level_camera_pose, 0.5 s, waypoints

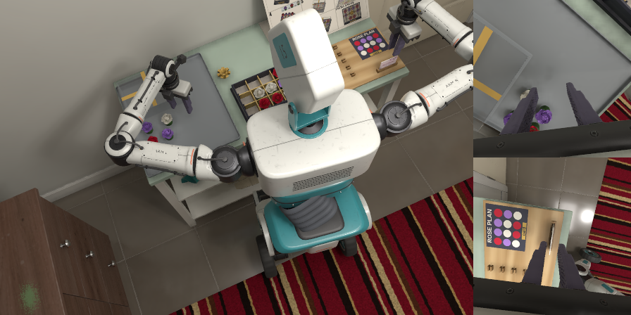R 432 1334 972, -1 100 0, 39 0 -92, 22. L -352 1359 793, 1 100 0, 93 -1 -37, 56. Base. Camera 1461, -10 92 39, 99 11 0
R608833493499600500539500408022 L412840448501600500593499463056 B500500500

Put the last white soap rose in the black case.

L393845446500600500593500463056
